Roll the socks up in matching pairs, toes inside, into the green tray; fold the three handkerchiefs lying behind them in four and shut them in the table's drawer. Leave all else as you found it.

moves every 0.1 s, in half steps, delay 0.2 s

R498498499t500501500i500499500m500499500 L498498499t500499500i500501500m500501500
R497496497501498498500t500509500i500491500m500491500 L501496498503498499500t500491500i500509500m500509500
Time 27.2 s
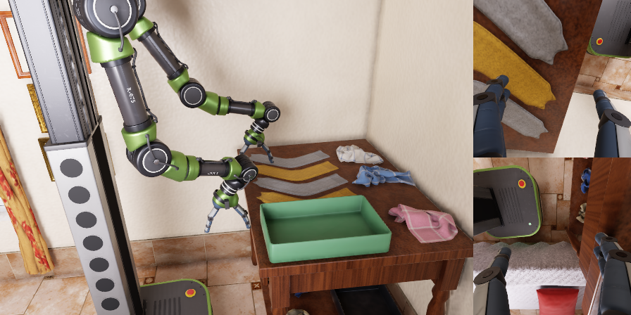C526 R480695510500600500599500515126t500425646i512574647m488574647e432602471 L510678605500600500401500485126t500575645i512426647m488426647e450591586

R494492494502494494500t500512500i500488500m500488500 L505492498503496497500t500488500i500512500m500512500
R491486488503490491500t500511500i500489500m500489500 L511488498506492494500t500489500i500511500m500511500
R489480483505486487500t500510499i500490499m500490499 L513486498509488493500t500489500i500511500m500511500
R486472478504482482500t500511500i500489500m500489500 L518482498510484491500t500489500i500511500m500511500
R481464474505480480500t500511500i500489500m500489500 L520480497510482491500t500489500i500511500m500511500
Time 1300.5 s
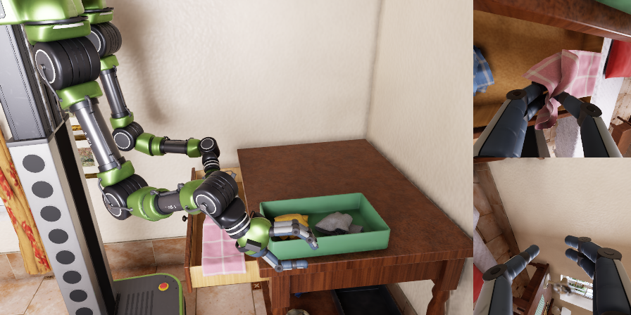C526 R528633400594532486533406507040t500471646i512528646m488528647e416626458 L473688528512593466503466406000t500505645i512496647m488497647e382632584

hold
hold
hold
hold
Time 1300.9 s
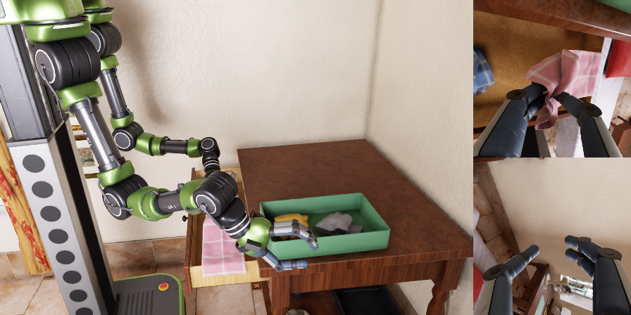C526 R528633400594532486533406507040t500471646i512528646m488528647e416626458 L473688528512593466503466406000t500505645i512496647m488497647e382632584

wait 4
L497502506
L498504510
L498508514
L497510518498500500500
L497512522
L496514526
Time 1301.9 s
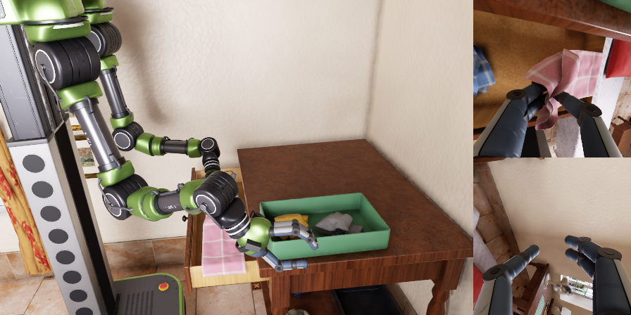C526 R528633400594532486533406507040t500471646i512528646m488528647e416626458 L473689529512593466503466406000t500505645i512496647m488497647e382632584

L496514528498500500500
L496514528
L496516528498500500500
L496516528498500500500
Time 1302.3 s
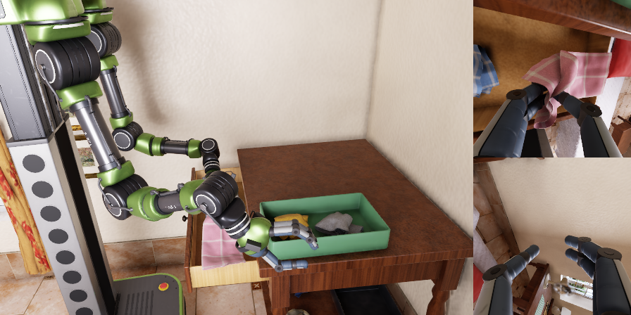C526 R528633400594532486533406507040t500471646i512528646m488528647e416626458 L472691532512593466503465406000t500505645i512496647m488497647e381632585

L496516528
L498514528496500499500
L498514528
L497514530
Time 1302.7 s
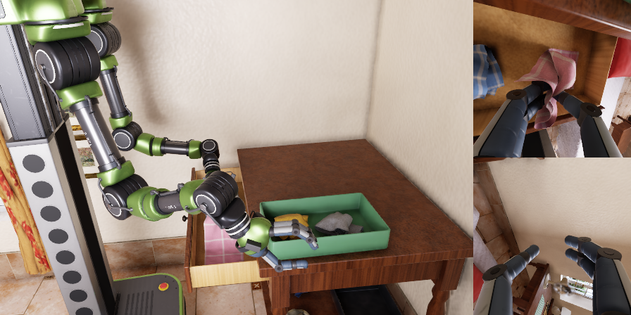C526 R528633400594532486533406507040t500471646i512528646m488528647e416626458 L472694536512593465503464407000t500505645i512496647m488497647e380632585

L495514530
L495512530
L495512530
L496512528
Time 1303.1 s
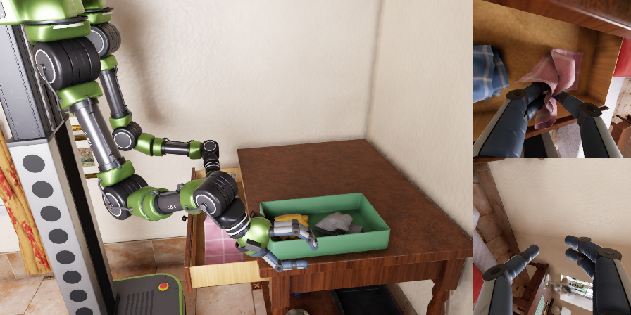C526 R528633400594532486533406507040t500471646i512528646m488528647e416626458 L472696541512592463503463407000t500505645i512496647m488497647e380632585

L496512528
L496510526
L497508522
L497506518
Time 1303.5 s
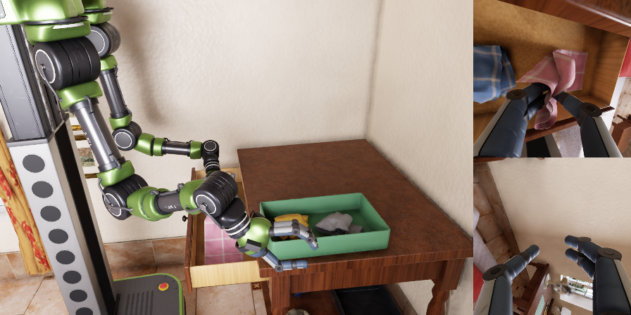C526 R528633400594532486533406507040t500471646i512528646m488528647e416626458 L471698545513592463503463407000t500505645i512496647m488497647e380632586

hold
hold
hold
hold
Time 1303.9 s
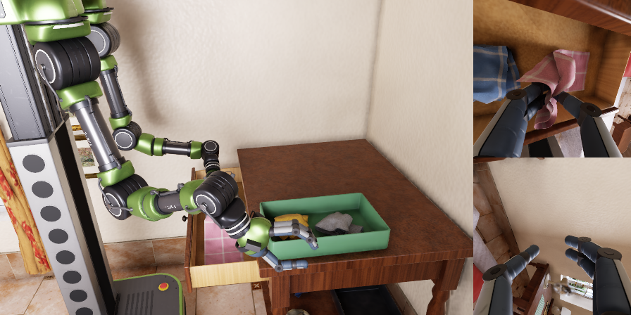C526 R528633400594532486533406507040t500471646i512528646m488528647e416626458 L471699548513592463503463407000t500505645i512496647m488497647e380632586

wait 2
R498502502 L498498502
R498512502e500514500 Le498514500
R498524502e502526500 Le496528499
R498534502e502540500 L498498502e492540501
R498540502e502546498 Le492546501
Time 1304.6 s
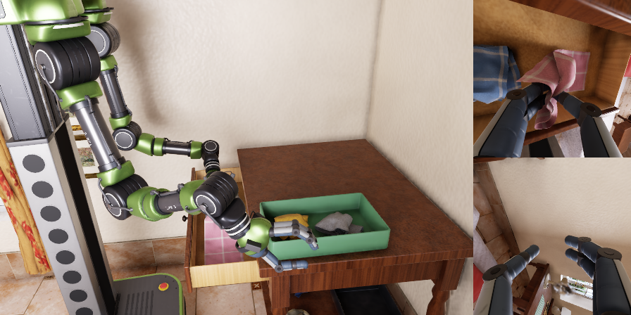C526 R528633400594532486533406507040t500471646i512528646m488528647e416626458 L471699548513592463503463407000t500505645i512496647m488497647e380632586

R498542502e502548500 Le492548501
R498542502e502546500 Le494546499
R498536502e502540500 L500500502e498540500
R498528502e502530500 Le500530500
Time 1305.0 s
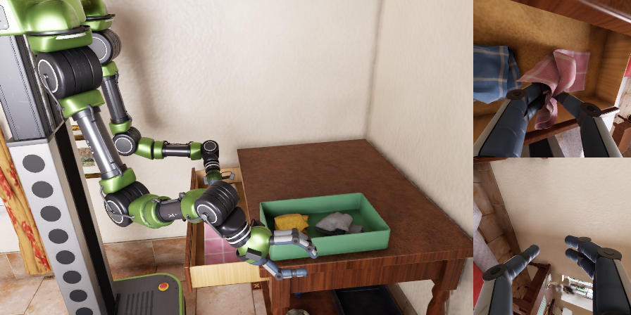C526 R528639400594532486533406507040t500471646i512528646m488528647e416633458 L471699548513592463503463407000t500505645i512496647m488497647e379639586

Re502518500
hold
hold
hold
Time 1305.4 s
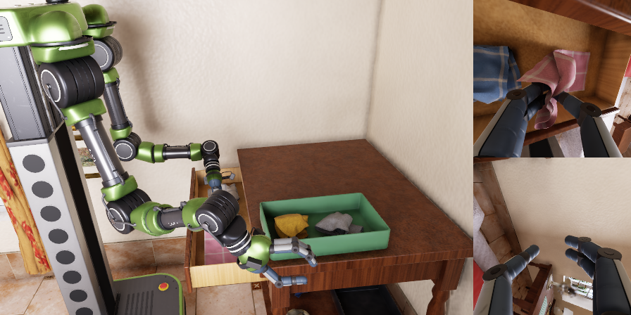C526 R528645400594532486533406507040t500471646i512528646m488528647e416638458 L471699548512592463503463407000t500505645i512496647m488497647e378644586

L498498498502500500500
L499498494504500501500
L500498490506500499500
L498498486508500499500
L499498482512500500500
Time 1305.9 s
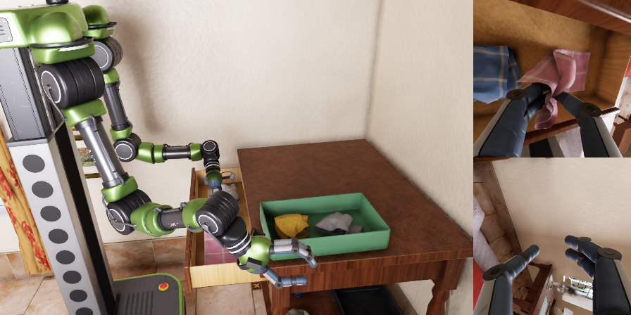C526 R528645400594532486533406507040t500471646i512528646m488528647e416639458 L471699548512593464503464407000t500505645i512496647m488497647e378644586

L499498480514500500500
L499496478514498500500
L500496476516498500500
L500498474518498501500
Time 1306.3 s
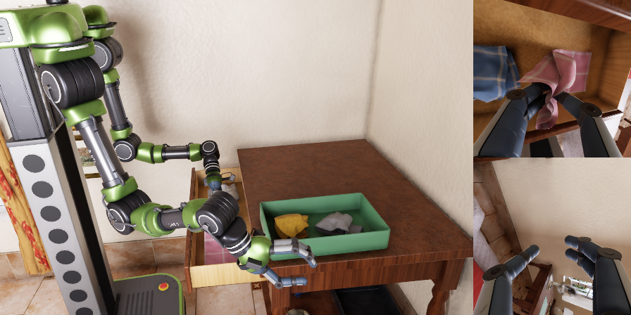C526 R528645400594532486533406507040t500471646i512528646m488528647e416639458 L471699545512594470503469405000t500505645i512496647m488497647e378644586

L500498472518498501500
L501498470518498501500
L501498470518498501500
L500500472520500501500
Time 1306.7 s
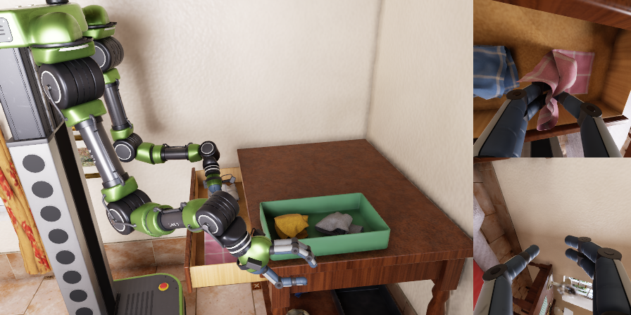C526 R528645400594532486533406507040t500471646i512528646m488528647e416639458 L472699541512597479505478403000t500505645i512496647m488497647e379644585

L500500472520498501500
L500502472520498501500
L500502472518498501500
L500504472518498503500
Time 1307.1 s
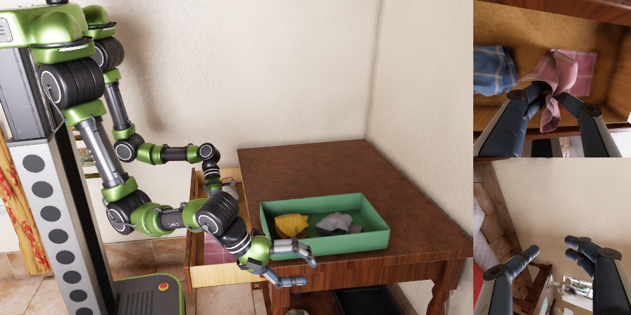C526 R528645400594532486533406507040t500471646i512528646m488528647e416639458 L472699537512599489505488401000t500505645i512496647m488497647e381644584

L500504472518498503500
L500506472518498501500
L500506472520498501500
L500506472520498501500
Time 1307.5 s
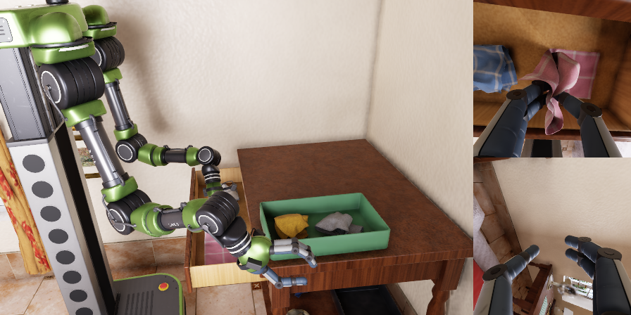C526 R528645400594532486533406507040t500471646i512528646m488528647e416639458 L472700532510599499507498400000t500505645i512496647m488497647e385644582

L500506472520498501500
L500508474518498501500
L500510474518498501500
R498498502 L500512474518498501500
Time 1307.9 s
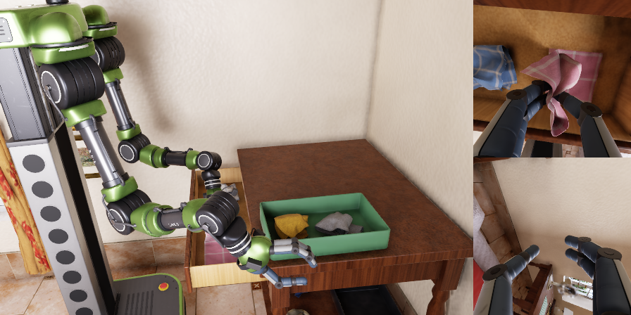C526 R528645400594532486533406507040t500471646i512528646m488528647e416639458 L473701528510599510508509401000t500505645i512496647m488497647e388643579

L500512472520498501500
L500514474520498501500
L500516474520498501500
L500516474518498501500
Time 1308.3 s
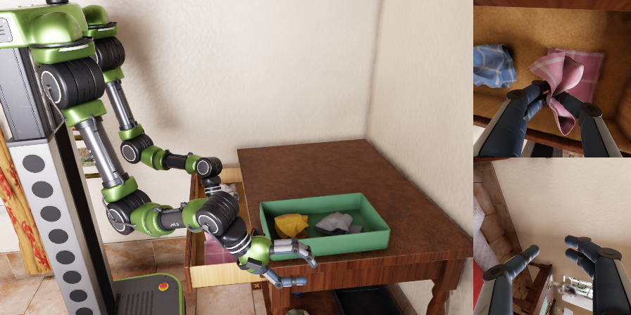C526 R528645400594532486533406507040t500471646i512528646m488528647e416639458 L473703524509598520509519402000t500505645i512496647m488497647e392642575

L500518476518498501500
L500518476518498501500
L499518478520498501500
L499520478520498501500
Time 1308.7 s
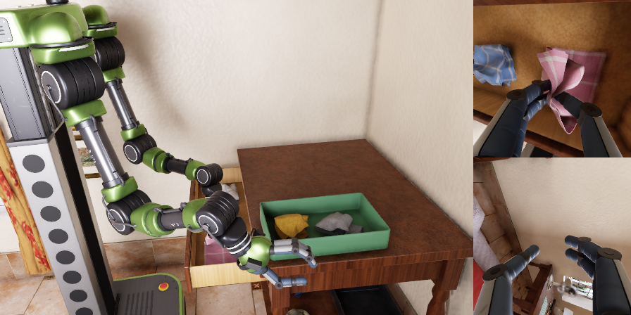C526 R528645400594532486533406507040t500471646i512528646m488528647e416639458 L473706520508595530510529405000t500505645i512496647m488497647e396640570

L501520480518498501500
L499520482516498500500
L500520484514498500500m500526485
L498518486514500500500
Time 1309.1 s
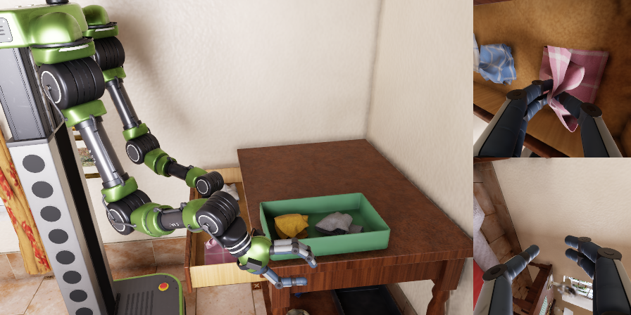C526 R528645400594532486533406507040t500471646i512528646m488528647e416639458 L473709517507591540511540409000t500505645i512496647m488497647e401637564

L498516488512500502500
L500512490510500502500
L499510492508500501500
hold
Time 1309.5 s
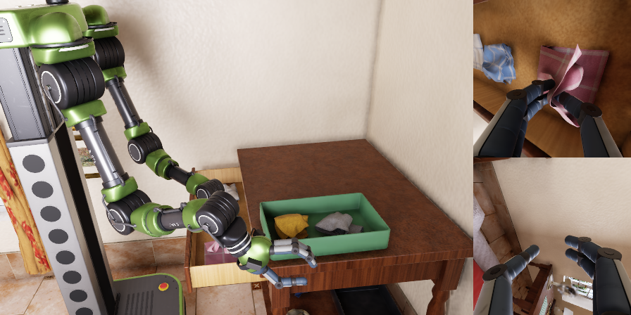C526 R528645400594532486533406507040t500471646i512528646m488528647e416639458 L474712514506588547511547412000t500505645i512496647m488497647e405635559

hold
hold
hold
hold
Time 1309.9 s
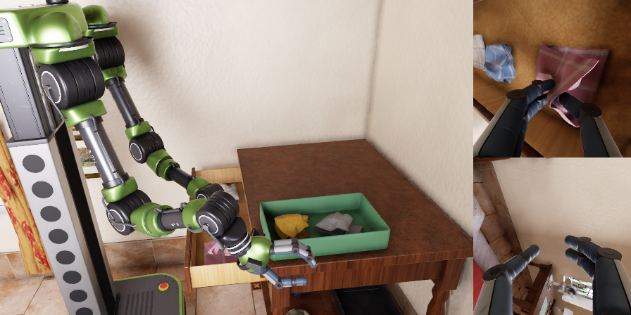C526 R528645400594532486533406507040t500471646i512528646m488528647e416639458 L474713513505586550511550414000t500505645i512496647m488497647e406633556

hold
hold
hold
hold
